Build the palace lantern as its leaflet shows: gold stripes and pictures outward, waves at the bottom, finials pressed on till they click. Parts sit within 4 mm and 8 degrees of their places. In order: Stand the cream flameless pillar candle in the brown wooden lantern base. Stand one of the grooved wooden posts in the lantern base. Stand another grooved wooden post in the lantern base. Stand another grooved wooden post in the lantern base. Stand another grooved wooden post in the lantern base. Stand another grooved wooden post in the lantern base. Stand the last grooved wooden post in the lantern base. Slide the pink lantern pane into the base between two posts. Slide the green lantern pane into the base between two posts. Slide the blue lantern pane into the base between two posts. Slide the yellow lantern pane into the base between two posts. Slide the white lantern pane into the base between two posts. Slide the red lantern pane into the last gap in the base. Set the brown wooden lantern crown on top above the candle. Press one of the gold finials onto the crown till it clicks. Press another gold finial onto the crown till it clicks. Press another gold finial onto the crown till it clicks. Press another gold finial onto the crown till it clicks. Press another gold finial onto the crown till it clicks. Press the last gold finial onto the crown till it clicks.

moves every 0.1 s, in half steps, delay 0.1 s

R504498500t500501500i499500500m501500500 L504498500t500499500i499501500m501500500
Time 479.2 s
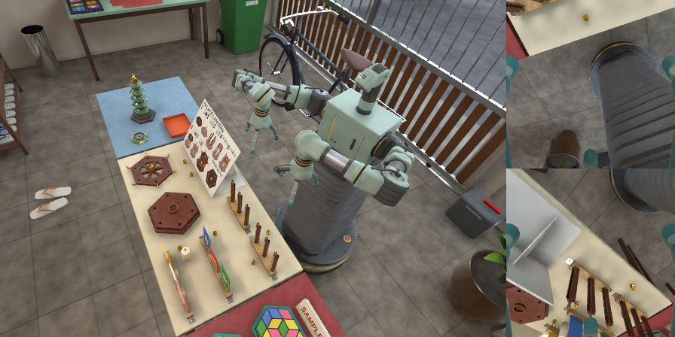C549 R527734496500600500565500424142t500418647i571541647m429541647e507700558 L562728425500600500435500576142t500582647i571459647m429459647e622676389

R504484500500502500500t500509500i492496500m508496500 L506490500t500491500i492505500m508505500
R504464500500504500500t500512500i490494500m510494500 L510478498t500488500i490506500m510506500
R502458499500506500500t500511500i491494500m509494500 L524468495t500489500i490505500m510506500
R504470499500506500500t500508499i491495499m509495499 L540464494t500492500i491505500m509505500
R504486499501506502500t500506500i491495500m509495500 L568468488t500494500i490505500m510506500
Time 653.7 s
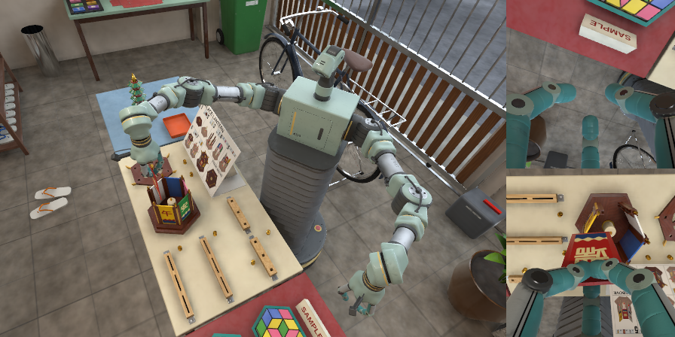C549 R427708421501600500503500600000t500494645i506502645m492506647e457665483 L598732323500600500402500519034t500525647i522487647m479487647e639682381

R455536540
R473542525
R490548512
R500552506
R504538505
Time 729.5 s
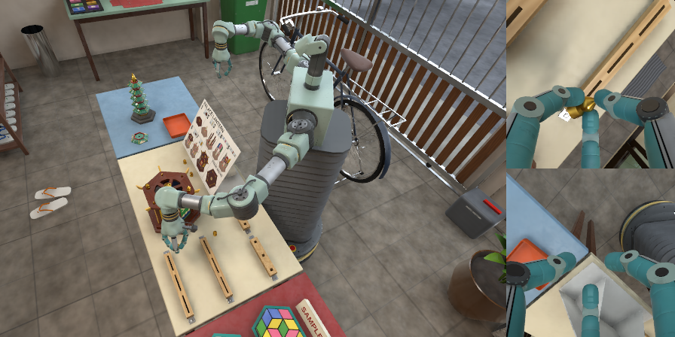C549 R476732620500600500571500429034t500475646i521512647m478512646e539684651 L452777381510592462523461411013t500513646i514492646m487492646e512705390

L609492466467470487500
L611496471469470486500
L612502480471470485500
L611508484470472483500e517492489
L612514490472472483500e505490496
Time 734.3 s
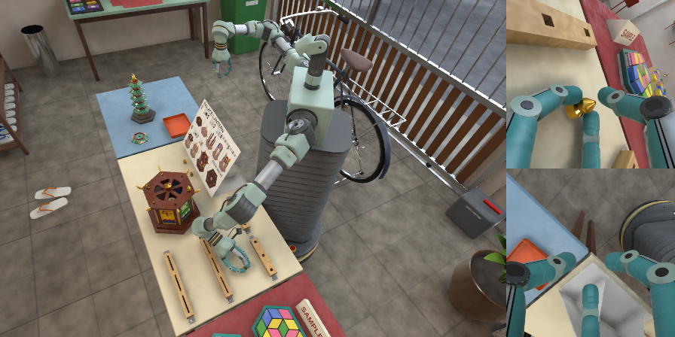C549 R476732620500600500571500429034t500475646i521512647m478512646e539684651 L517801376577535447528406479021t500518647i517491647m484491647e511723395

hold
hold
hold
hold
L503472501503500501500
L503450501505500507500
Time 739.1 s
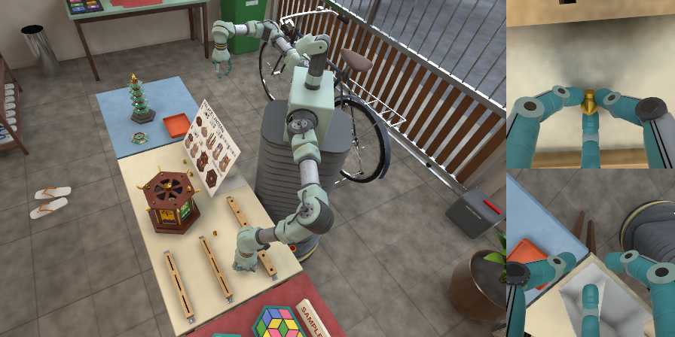C549 R476732620500600500571500429034t500475646i521512647m478512646e538683651 L517803376500600500581500442014t500513647i514492647m486492647e566693372

Lt500490495i488507493m512507493
Lt500482490i479512486m521512486
Lt500481490i477513485m522512485
Lt500483490i478512486m520512486
Lt500485491i480512487
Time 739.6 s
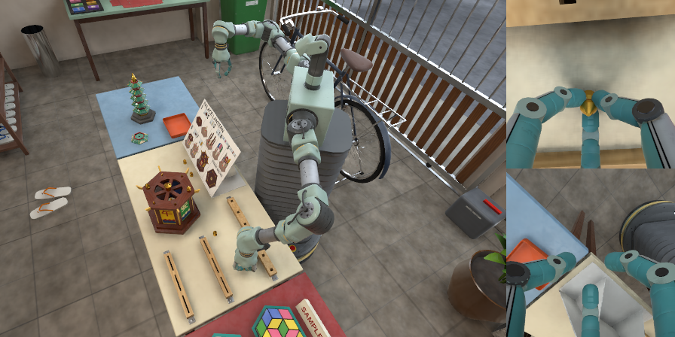C549 R476732620500600500571500429034t500475646i521512647m478512646e538683651 L517803376500600500581500442009t500510646i512493646m489493646e566693372

Lm519511487
Lt500486492i481512488
Li480512487
Lt500485492
L501480502
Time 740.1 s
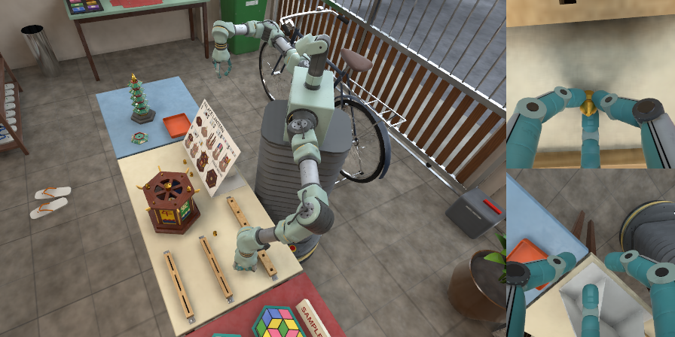C549 R476732620500600500571500429034t500475646i521512647m478512646e538683651 L517803376500600500581500442009t500510646i512493646m489493646e566693372

L501450502
L495416504
L486392509
L471384515
L457386522e507488502
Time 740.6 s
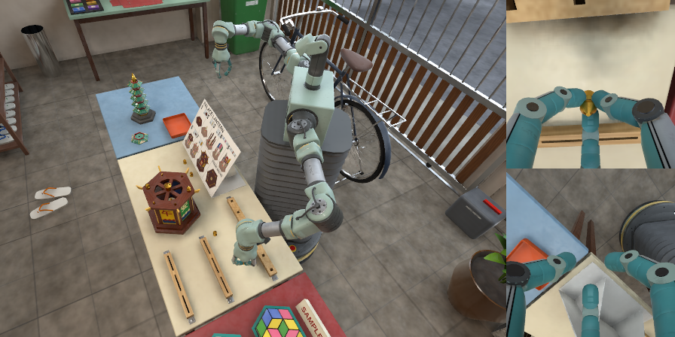C549 R476732620500600500571500429034t500475646i521512647m478512646e538683651 L515788377500600500581500442009t500510646i512493646m489493646e573690372

L442392528e487500499
L432400534e463506497
L422408538
L415418540
L409426542
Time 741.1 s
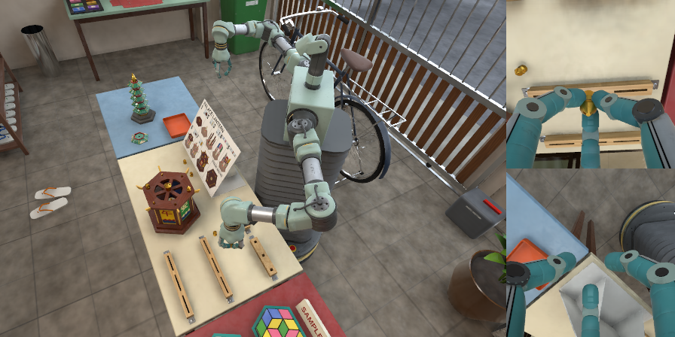C549 R476732620500600500571500429034t500475646i521512647m478512646e538683651 L501765384500600500581500442009t500510646i512493646m489493646e570688372

L406432546
L402438547
L399444548
L397448549
L395454552
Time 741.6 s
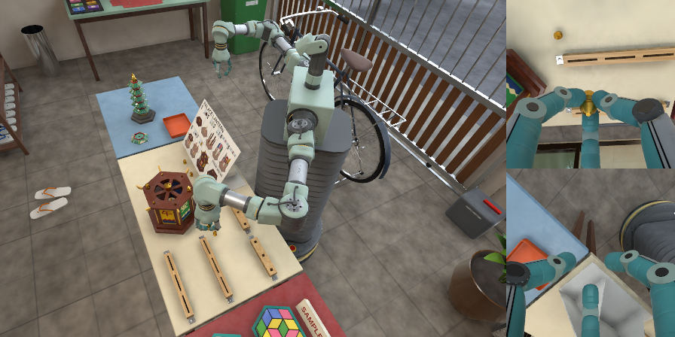C549 R476732620500600500571500429034t500475646i521512647m478512646e539683651 L478751394500600500581500442009t500510646i512493646m489493646e549693373

L395458552
L393464551
L393468551
L392472553
L392478553
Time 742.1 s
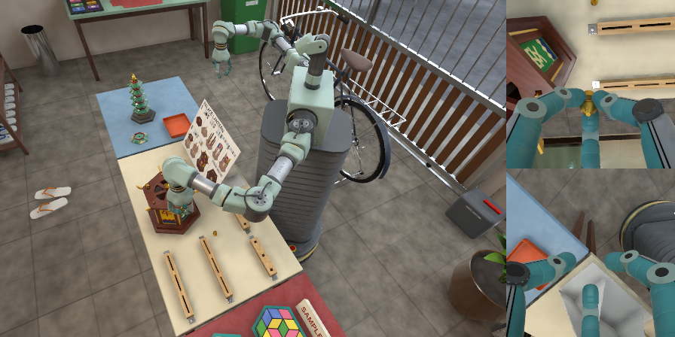C549 R476732620500600500571500429034t500475646i521512647m478512646e539683651 L454743405500600501581500442009t500510646i512493646m489493646e522697382

L389484552
L393494551
L399502548
L417512540
L442516528
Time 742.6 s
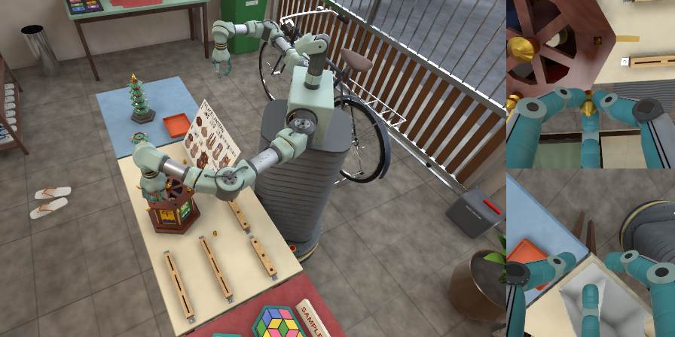C549 R476732620500600500571500429034t500475646i521512647m478512646e539683651 L429742417501600501581500442009t500510646i512493646m489493646e499695400

L470524516
L488530507
L496526501
L500514500
hold
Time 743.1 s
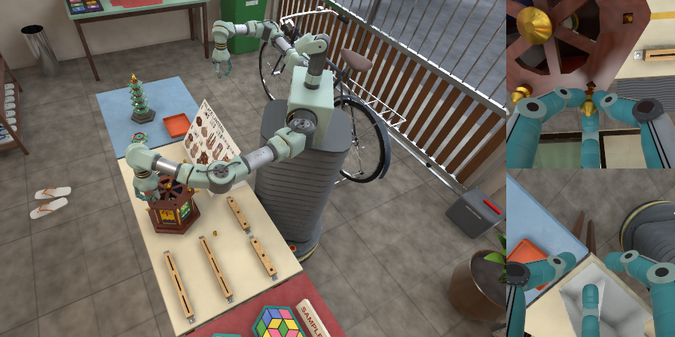C549 R476732620500600500571500429034t500475646i521512647m478512646e539683651 L422748420500600500581500442009t500510646i512493646m489493646e492697408

hold
L503498501
hold
L504500500
L506502500
L508506499
L507508497
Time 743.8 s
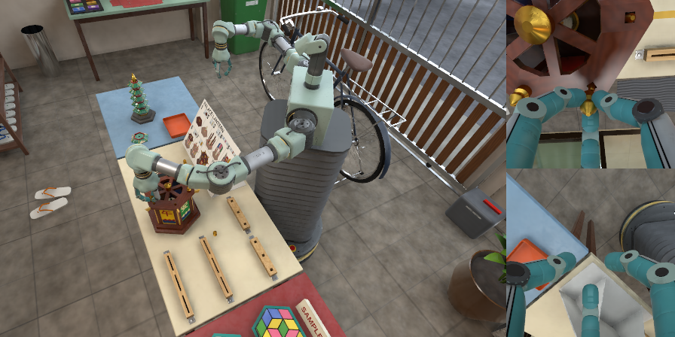C549 R476732620500600500571500429034t500475646i521512647m478512646e539683651 L422749420500600500581500442009t500510646i512493646m489493646e492698408

L506510498
L504512500
L504512500
L503512501
L503510501
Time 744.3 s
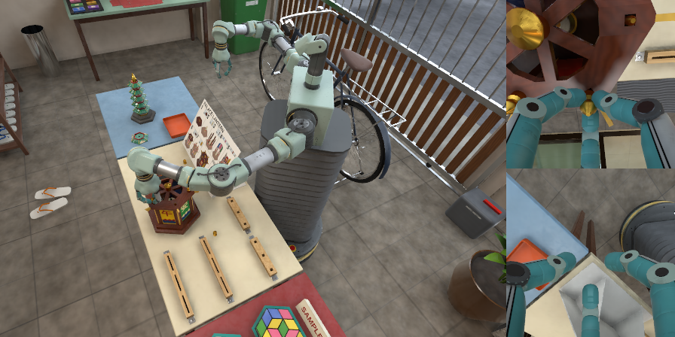C549 R476732620500600500571500429034t500475646i521512647m478512646e539683651 L423752420500600500581500442009t500510646i512493646m489493646e493700408

L503510501t501486492m520510487
L503510501
L504514499
L504518499
L502522499t501485492i478512486m521511486
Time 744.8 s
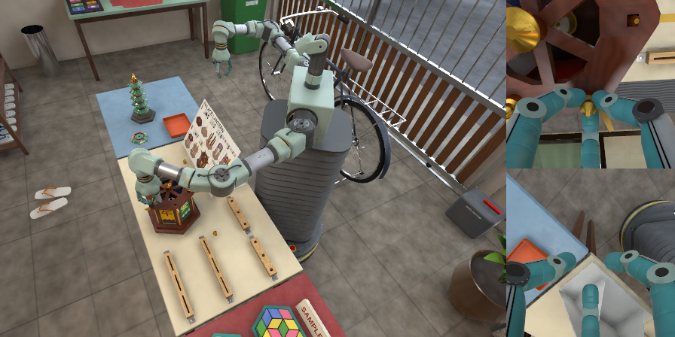C549 R476732620500600500571500429034t500475646i521512647m478512646e539683651 L423753420500600500581501442008t500510646i512493646m489493646e493701408

L502526499t501484491i477512485m522512485
L502526499t500482490i477513485m522513485
L501500497500500500500
L501500497499500498500i477513484m522513484
hold
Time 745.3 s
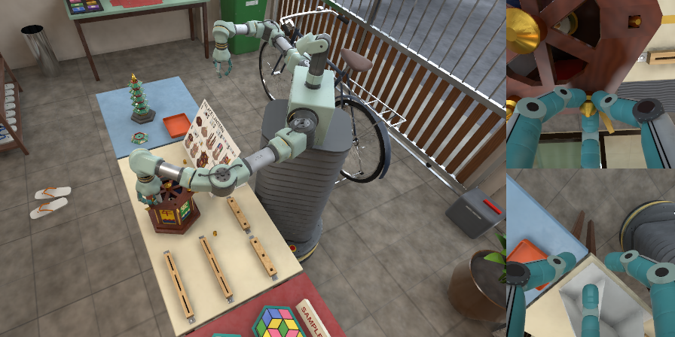C549 R477732620499600500571500429034t500475646i521512647m478512646e539683651 L423754420499600500581501442008t500510646i512493646m489493646e493702408

hold
hold
hold
L504500499t500485491i480512487m519511487
L504498499t500493497i491505496m508505496
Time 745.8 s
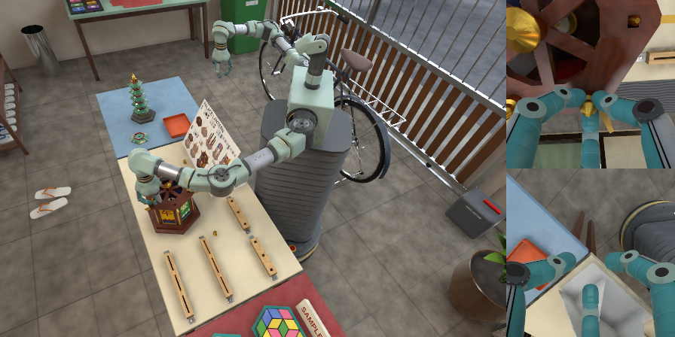C549 R476732620500600500571500429034t500475646i521512647m478512646e539683651 L423754420500600500581500442008t500510646i512493646m489494646e493701408

Lt500501500i501500500m499500500
Lt500502500i502499500m499499500
Lt500503500i502499500m498499500
Lt500503500i503498500m497498500
Lt500512500i508495500m491495500
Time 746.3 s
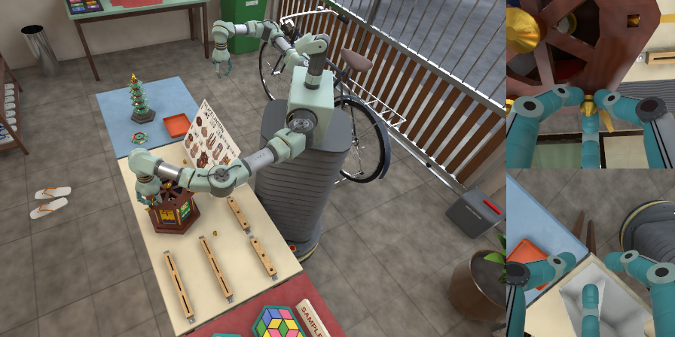C549 R476732620500600500571500429034t500475646i521512647m478512646e539683651 L423754420500600500581500442014t500513646i514492647m487492646e493701408

Li509495500
Lt500508500i505497500m495497500
Li501499500
L502496499
hold
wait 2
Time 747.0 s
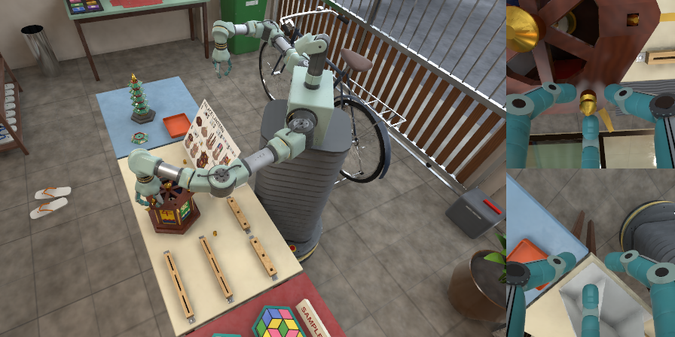C549 R476732620500600500571500429034t500475646i521512647m478512646e539683651 L423754420500600500581500442032t500524646i521488646m479488646e493701408

L504474500500502500500
L506452500500504500500t500501500i501500500m499499500
L511444500500508500500
L519456499500512500500
L532468499500516500500
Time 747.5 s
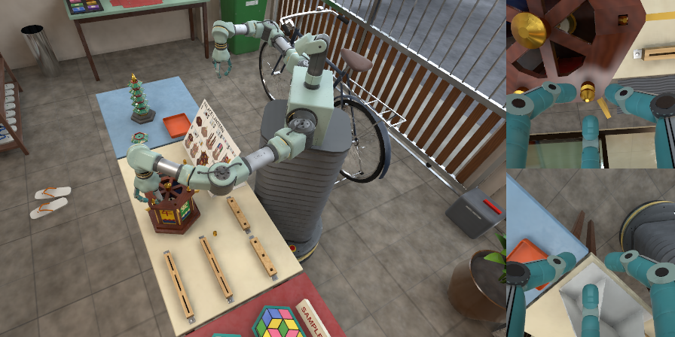C549 R476732620500600500571500429034t500475646i521512647m478512646e539683651 L424747420500600500579500439034t500525646i522488646m479487646e493698407

L547476495500518500500
L574482494500518500500
L600492493500518500500
L618508490499516498500
L624522490499516498500
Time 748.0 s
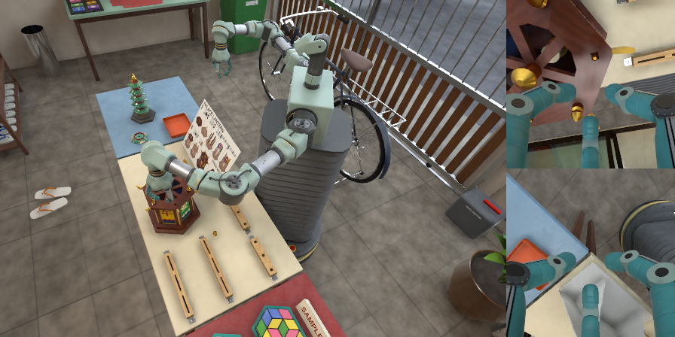C549 R476732620500600500571500429034t500475646i521512647m478512646e539683651 L438743418499600500570500429034t500525646i522488646m478487646e503696397

L622536491501516497500
L619548492502518499500
L611560493502518499500
L604570493502518499500
L595582492501518497500
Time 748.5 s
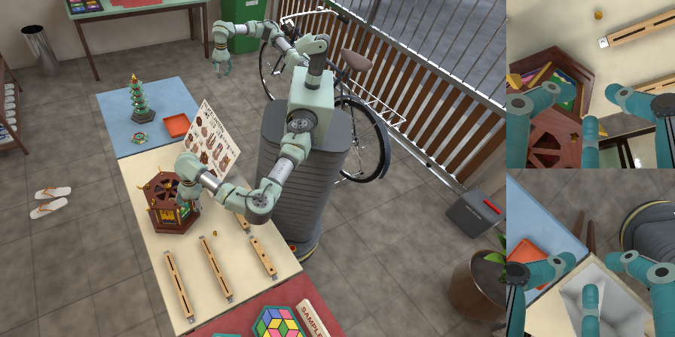C549 R476732620500600500571500429034t500475646i521512647m478512646e539683651 L462752416499600499561500421034t500525646i522488646m478487646e524699382

L585590494499516498500
L571600495500516500500
L556608496500516500500
L537616497502518499500
L523616498500518500500
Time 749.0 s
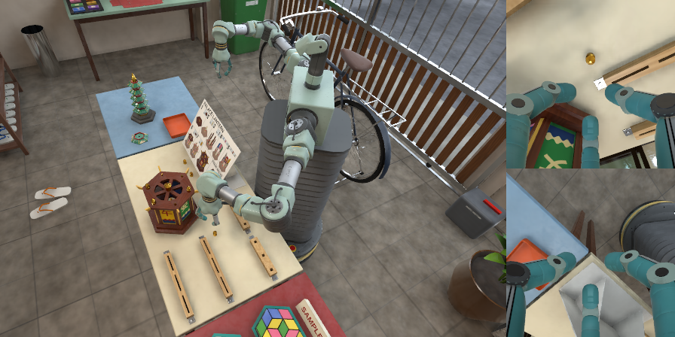C549 R476732620500600500571500429034t500475646i521512647m478512646e539683651 L481776415500600499549499413034t500525646i522488646m478487646e538700376

L511600500500514500500
L506576500
L504544500500504500500
hold
hold
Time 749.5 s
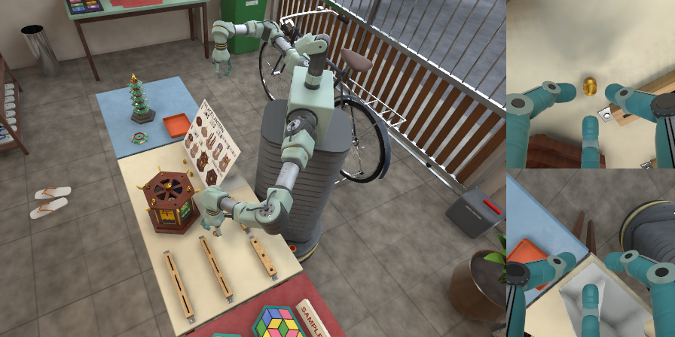C549 R476732620500600500571500429034t500475646i521512647m478512646e539683651 L483795414501600500541499409034t500525646i522488646m478487646e536706378

hold
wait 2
L500498500
L500508500
L498526501
L500538500t500495500i496502500m504502500
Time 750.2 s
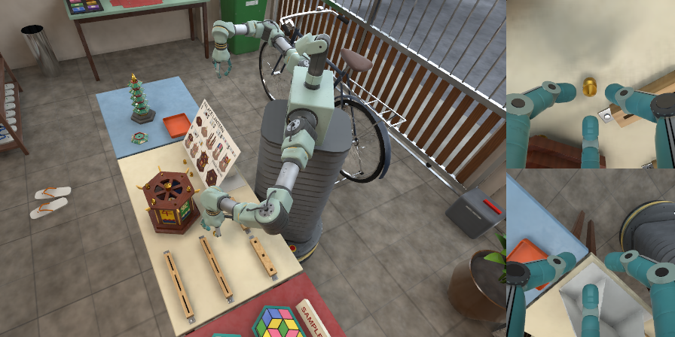C549 R476732620500600500571500429034t500475646i521512647m478512646e539683651 L483796414500600500541499409034t500525646i522488646m478487646e535707378

L500540500
L502528499t500495500i496502500m504502500
L503514501t500495500i496502500m504503500
Lt500495500i496502500m504503500
Lt500495500i496502500m504503500
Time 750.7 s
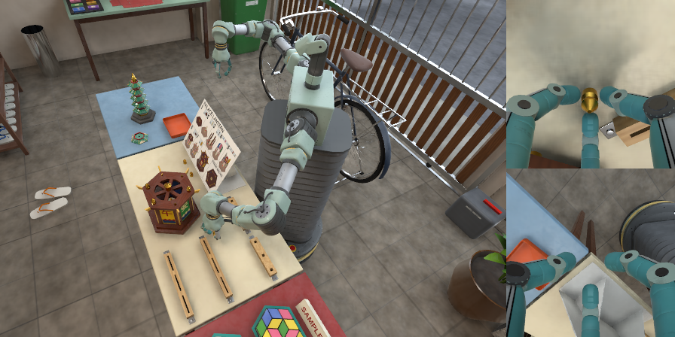C549 R476732620500600500571500429034t500475646i521512647m478512646e539683651 L482803414500600500541499409022t500518647i517490647m483490647e534711379

Lt500495500i496502500m504502500
Lt500495500i496502500m504502500
Lt500495500i496503500m504502500
Lt500500499i500501500m505503500
Lt500492496i490506494m510506494
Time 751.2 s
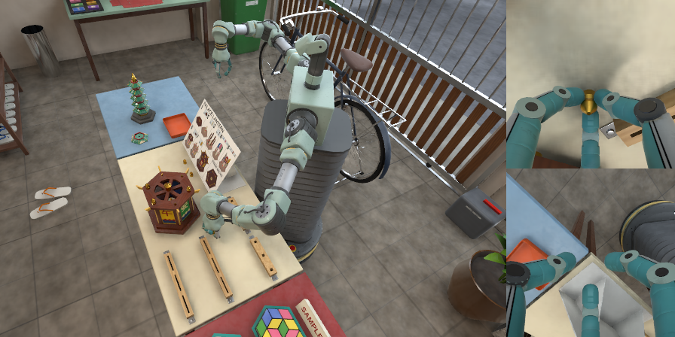C549 R476732620500600500571500429034t500475646i521512647m478512646e539683651 L482803414500600500541499409013t500512647i513492647m487492647e533711379

Lt500484491i479512486m520512486
Lt500483490i478512485m520511485
Lt500486492i481510488m516509489
Lm516510489
Lt500486492i480511487m518511488
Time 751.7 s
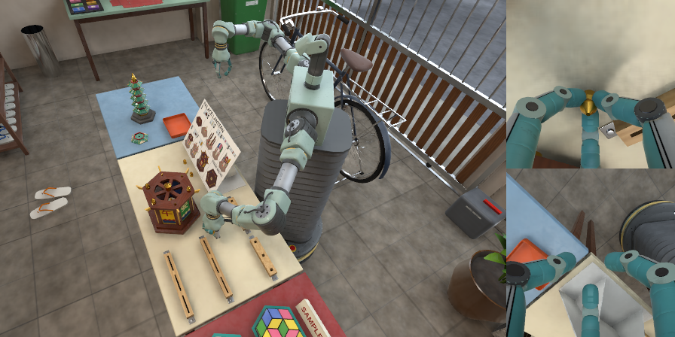C549 R476732620500600500571500429034t500475646i521512647m478512646e539683651 L482803414500600500541499409009t500511646i512493646m489494646e534711379

L502486499t500485492i479512487m519511487
L500456500
L496420501
L491392503
L484380504
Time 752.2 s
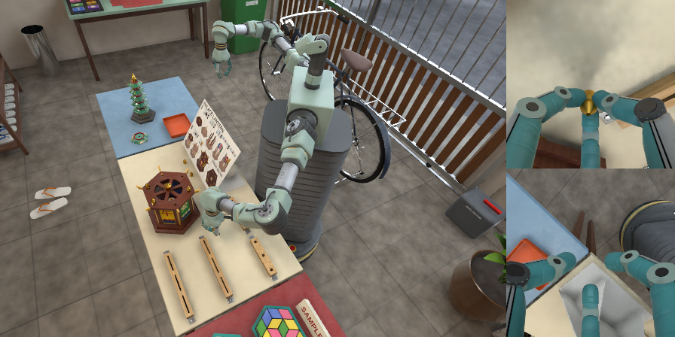C549 R476732620500600500571500429034t500475646i521512647m478512646e539683651 L482794414500600499541499409009t500511646i512493646m489494646e535708378

L476376505t500483490i477513484m521512485
L465378504t500481489i475514482m523514483
L453380507t500479487i472515479m526515480
L443386508e454486515
L433392510
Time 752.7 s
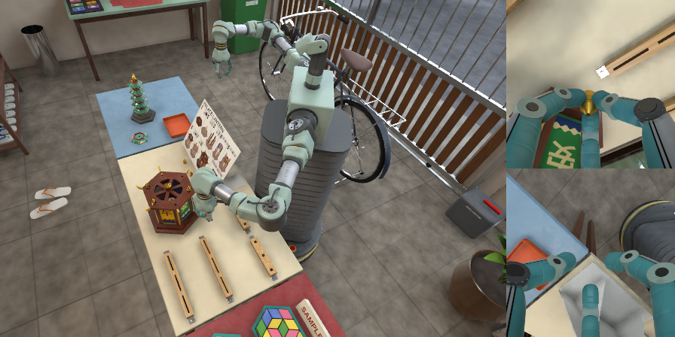C549 R476732620500600500571500429034t500475646i521512647m478512646e539683651 L474767415500600500541500409008t500510645i512493646m489494646e534701377

L424398509t500480488i473516480
L414408511500500500500
L409424513
L409444513
L423464512
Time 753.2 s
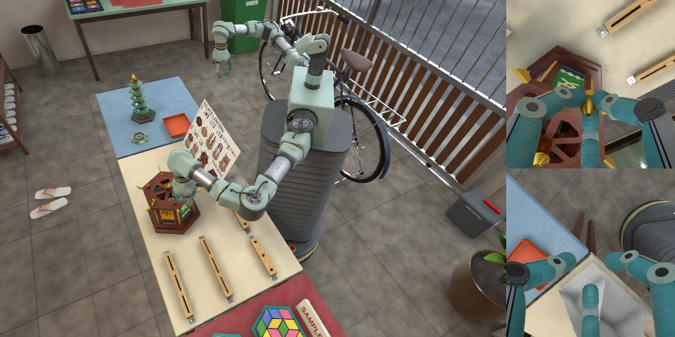C549 R476732620500600500571500429034t500475646i521512647m478512646e539683651 L455747418500600500541500409008t500510645i512493646m489494646e519698384

L445482508
L468496506501500502500
L482506503
L490512502
L496520500
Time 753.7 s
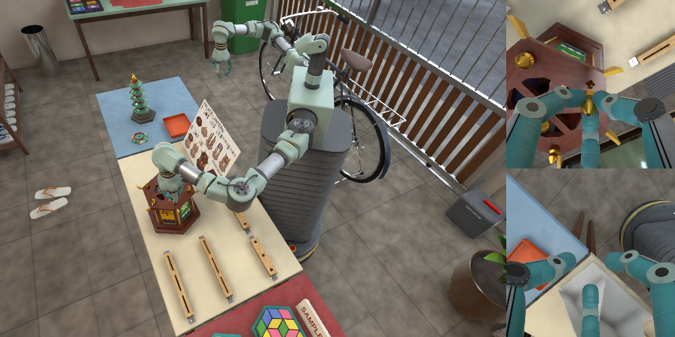C549 R476732620500600500571500429034t500475646i521512647m478512646e539683651 L445745419500600500541500409008t500510645i512493646m489494646e509697391

L498522501
hold
hold
hold
hold
L504500500
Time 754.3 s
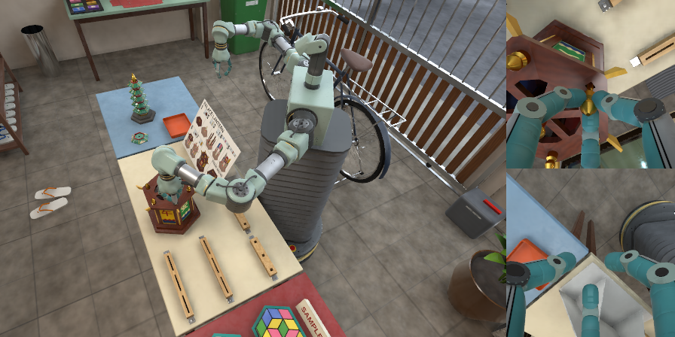C549 R476732620500600500571500429034t500475646i521512647m478512646e539683651 L444748419500600500541500409008t500510645i512493646m489494646e508699392

L504504499
L504508499
L504510499
L504510499
L503510501
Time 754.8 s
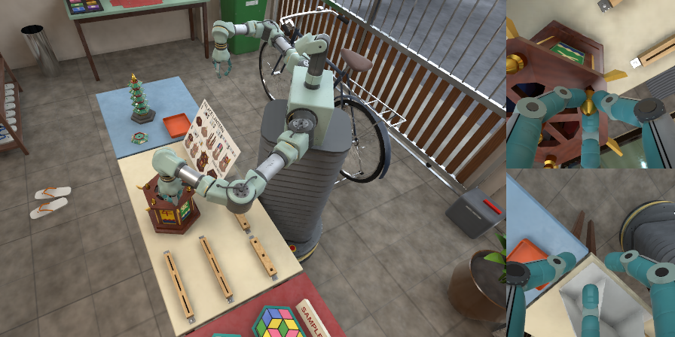C549 R476732620500600500571500429034t500475646i521512647m478512646e539683651 L444750419500600500541500409008t500510645i512493646m489494646e509700391

L503510501
L503512501
L503512501
L503512501
L503510501
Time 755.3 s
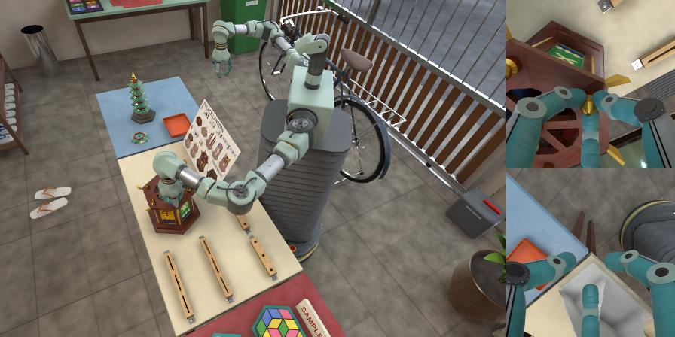C549 R476732620500600500571500429034t500475646i521512647m478512646e539683651 L444753419500600500541500409008t500510645i512493646m489494646e509701391

L502512499
L502516499
L502522499
L502526499
L504526499t500479487m526515480
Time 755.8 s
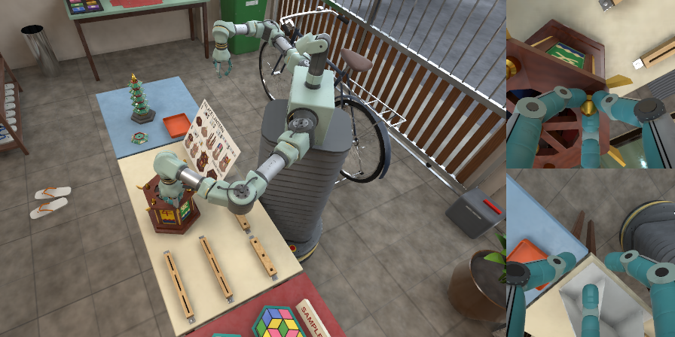C549 R476732620499600500571500429034t500475646i521512647m478512646e539683651 L444754419499600501541501409008t500510645i512493646m490494645e509702391

L501500497500500500500i472516479m527515479
L501500497499500498500
hold
hold
hold
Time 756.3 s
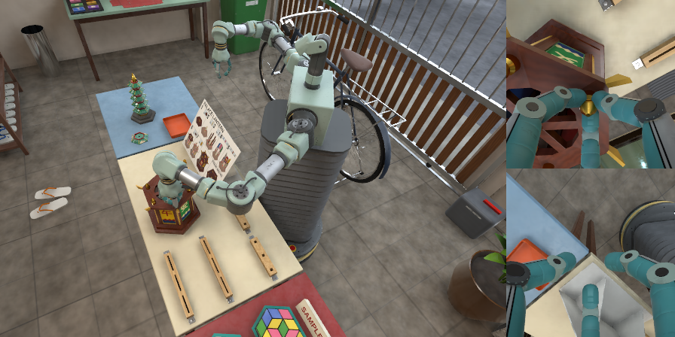C549 R476732620500600500571500429034t500475646i521512647m478512646e539683651 L443754419500600501541501409008t500510645i512493646m490494645e509702391

hold
L504498499t500485491i479512486m520512486
L504498499t500495498i493504497m506504497
Lt500501500i501500500m499500500
Lt500502500i502499500m498499500
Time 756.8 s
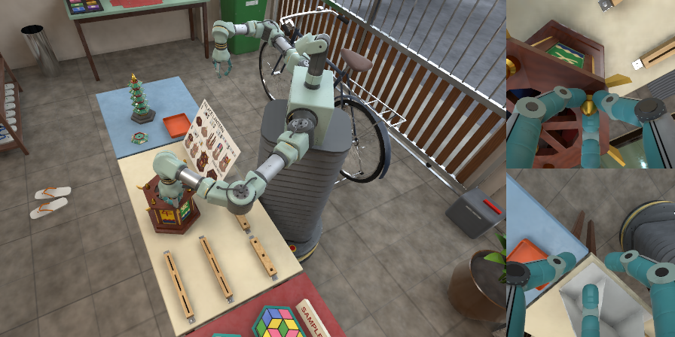C549 R476732620500600500571500429034t500475646i521512647m478512646e539683651 L444754419500600500541500409009t500511646i512493646m489494646e509702391

Lt500503500i502498500m498498500
Lt500505500i503498500m497498500
Lt500511500i508495500m492495500
Lm492495500
Li504498500m494497500
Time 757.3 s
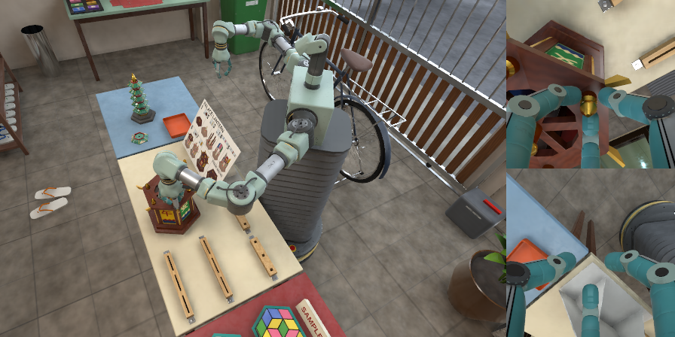C549 R476732620500600500571500429034t500475646i521512647m478512646e539683651 L444754419500600500541500409024t500520646i518489646m483490646e509702391

Lt500502501m498499501
L503486501500502500500
L503462503500506500500
L502442506500514500500t500501500i501499501m499499500
L502440516500528500500
